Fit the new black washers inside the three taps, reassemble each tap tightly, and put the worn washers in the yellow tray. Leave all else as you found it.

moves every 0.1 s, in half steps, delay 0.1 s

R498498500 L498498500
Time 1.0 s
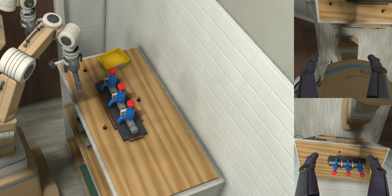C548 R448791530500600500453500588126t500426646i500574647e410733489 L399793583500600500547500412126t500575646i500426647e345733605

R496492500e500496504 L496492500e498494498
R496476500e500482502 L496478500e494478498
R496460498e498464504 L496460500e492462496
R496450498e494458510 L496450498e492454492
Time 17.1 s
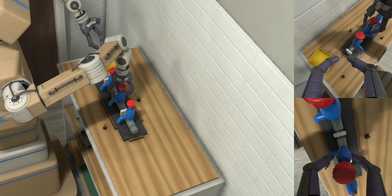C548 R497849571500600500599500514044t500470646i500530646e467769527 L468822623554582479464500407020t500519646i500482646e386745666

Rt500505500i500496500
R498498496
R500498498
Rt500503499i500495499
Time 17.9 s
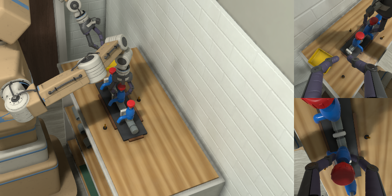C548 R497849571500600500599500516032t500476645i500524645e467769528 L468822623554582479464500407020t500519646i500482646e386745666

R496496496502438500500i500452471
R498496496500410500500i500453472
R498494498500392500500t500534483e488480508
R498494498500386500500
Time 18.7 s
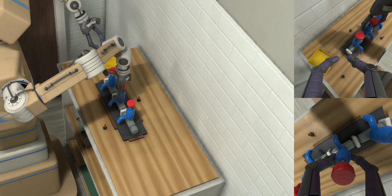C548 R497849571500600500503500600031t500477645i500524645e465763527 L468822623554582479464500407020t500519646i500482646e386745666

R496496498500382500500e498508508
R496494498500380500500
R496494498500382502500e498506506
R496496498500382500500e498506508
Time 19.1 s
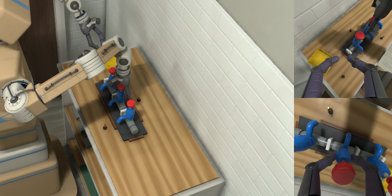C548 R497849571500600500426500567031t500476645i500524645e465763527 L469822623554582479464500407020t500519646i500482646e386745666

R496494498500384500500e498504506
R496494496500382500500e498502504
R496494496500384500500e498504506
R496494496500384500500e498504506
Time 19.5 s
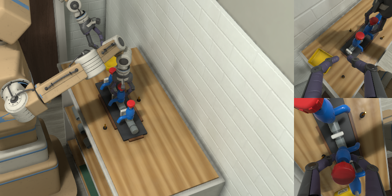C548 R497849571500600500401500487031t500476645i500524645e465763527 L468822623553582479464500407020t500519646i500482646e386745666

R496494496500384500500e498504506
R496494496500382500500e498504506
R496494496500382500500e498502504
R496494496500382500500e498502504
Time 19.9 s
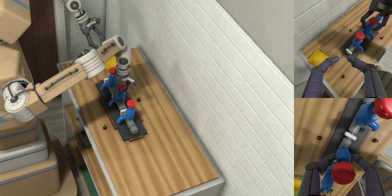C548 R497849571500600500445500416031t500476645i500524645e465763527 L468822623554582479464500407020t500519646i500482646e386745666

R496494496500382500500e498504506
R496494496500382500500e500506504
R496494496500380502500
R498494496500384502500e498502504
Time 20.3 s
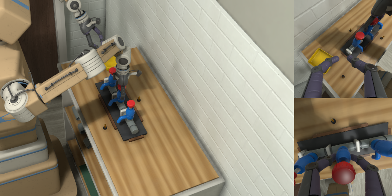C548 R497848572500600500528500404031t500477645i500524645e465763527 L468822623554582479464500407020t500519646i500482646e386745666

R498494496500382500500
R498494496502384500500t500533484
R498494496500382500500
R498494496500390500500
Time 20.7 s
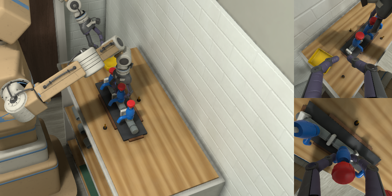C548 R497848571500600500587500450031t500477645i500524645e464760527 L468822623554582479464500407020t500519646i500482646e386745666

R496494496502404500500
R496494496502440500500
R496494496500478500500
Rt500532485i500454474
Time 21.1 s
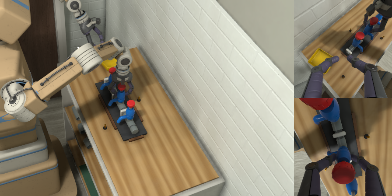C548 R497848571500600500599500514031t500477645i500524645e461756527 L469822623553582479464500407020t500519646i500482646e386745666

hold
R498498498500500500500t500531485i500455475
hold
hold
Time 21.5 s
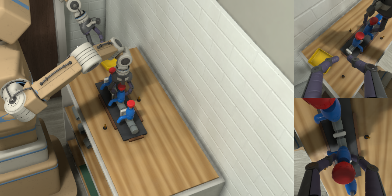C548 R497848571500600500599500516031t500477645i500525646e461756528 L468822623554582479464500407020t500519646i500482646e386745666

hold
R498496496500502500500t500527488i500460480
R498494496500504500500t500512496i500482494
Rt500499500i500501500
R498494496500508500500t500497500i500502500
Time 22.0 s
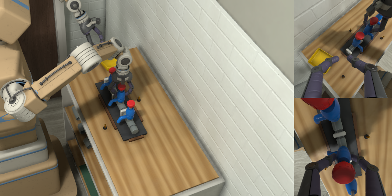C548 R497848571500600500599500514033t500476645i500525646e461756528 L468822623553582479464500407020t500519646i500482646e386745666

R498496496500532500500t500497500i500503500
R498498498500562500500
R498498498500590500500
R498498498500610500500
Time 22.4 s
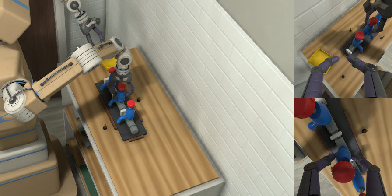C548 R497848571500600500598500483039t500473645i500529646e462757527 L468822623554582479464500407020t500519646i500482646e386745666

R498498498500616500500t500499500e514534504
R498498498500616500500t500498500
R498498496500620500500
R498498496500618498500t500498501i500501501
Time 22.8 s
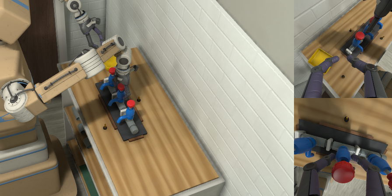C548 R497848571500600500552500415041t500471645i500529646e464762527 L468822623554582479464500407020t500519646i500482646e386745666

R496498498498618500500
R496498498498618500500e500518510
R496498498500616500500
R498498496500618498500e498508508
